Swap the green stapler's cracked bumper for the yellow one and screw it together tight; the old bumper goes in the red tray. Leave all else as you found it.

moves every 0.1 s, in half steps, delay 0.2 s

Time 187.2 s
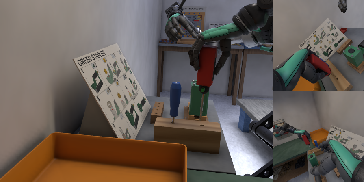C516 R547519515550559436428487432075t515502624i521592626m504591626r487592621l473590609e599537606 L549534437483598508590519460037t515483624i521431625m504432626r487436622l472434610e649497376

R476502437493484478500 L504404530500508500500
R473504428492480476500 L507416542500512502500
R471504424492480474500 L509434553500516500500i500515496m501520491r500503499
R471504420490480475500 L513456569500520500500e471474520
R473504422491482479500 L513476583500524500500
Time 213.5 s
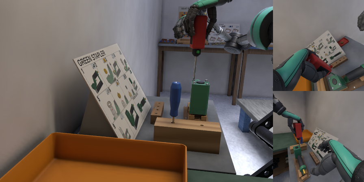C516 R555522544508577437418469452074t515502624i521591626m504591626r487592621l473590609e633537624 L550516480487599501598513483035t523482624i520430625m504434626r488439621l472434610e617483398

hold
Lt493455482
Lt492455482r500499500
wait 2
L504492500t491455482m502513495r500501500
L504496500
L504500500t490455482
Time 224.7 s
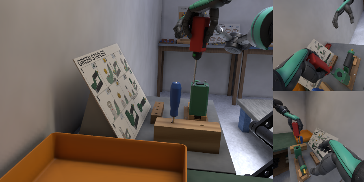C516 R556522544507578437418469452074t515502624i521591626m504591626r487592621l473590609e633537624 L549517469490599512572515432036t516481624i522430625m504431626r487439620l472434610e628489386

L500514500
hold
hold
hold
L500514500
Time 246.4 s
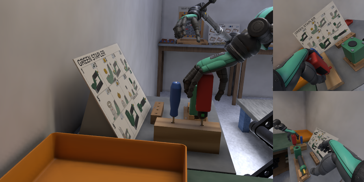C516 R556522544508578437418469452074t515502624i521591626m504591626r487592621l473590609e633537624 L549556436493599510597510477066t515492624i521409625m504415625r488414621l472413610e645502376

L500476500t500499500
L500456500
L500442500
L502434500
L502430500
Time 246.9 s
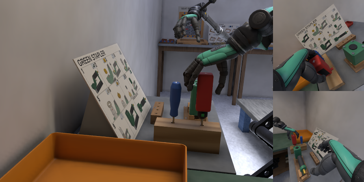C516 R556522544508578437418469452074t515502624i521591626m504591626r487592621l473590609e633537624 L549549436493599510597510477062t515491625i521415625m504415625r487414621l472413610e646501376

L504430498
L517432487
L535434476
L546436467
L550438463
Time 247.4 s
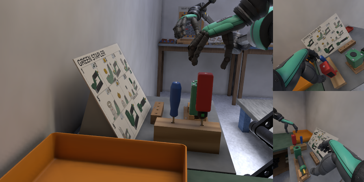C516 R556522544508577437418469452074t515502624i521591626m504591626r487592621l473590609e633537624 L552531434493599510597510477062t515491624i521415625m504415625r487414621l472413610e648497376

L542450469
L529464478
L513480489
L504494496
hold
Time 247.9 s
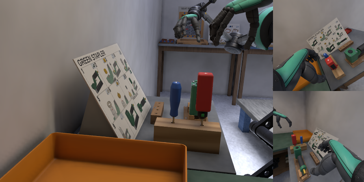C516 R556522544508577437418469452074t515502624i521591626m504591626r487592621l473590609e633537624 L562517427492599510597510477062t515491624i521415625m504415625r487414621l472413610e657501374

hold
hold
hold
hold
hold
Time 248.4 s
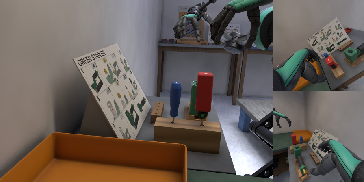C516 R556522544508578437418469452074t515502624i521591626m504591626r487592621l473590609e633537624 L562517427493599510597510477062t515491624i521415625m504415625r487414621l472413610e657501374

hold
hold
hold
hold
hold
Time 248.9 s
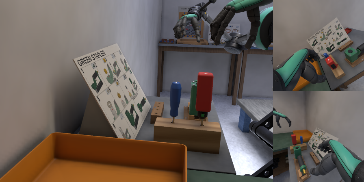C516 R556522544508578437418469452074t515502624i521591626m504591626r487592621l473590609e633537624 L562517427493599510597510477062t515491624i521415625m504415625r487414621l472413610e657501374

done
